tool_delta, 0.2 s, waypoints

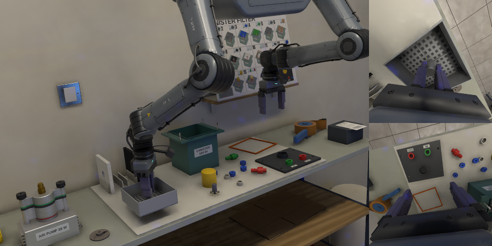R 330 413 1569, 0 100 0, -86 0 -52, 94. L -173 560 1188, 0 100 1, -22 0 -97, 23. Base. Camera 651, -3 27 96, 100 9 0

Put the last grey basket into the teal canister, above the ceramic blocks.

R500499500 L512463468500500501491 B500500500
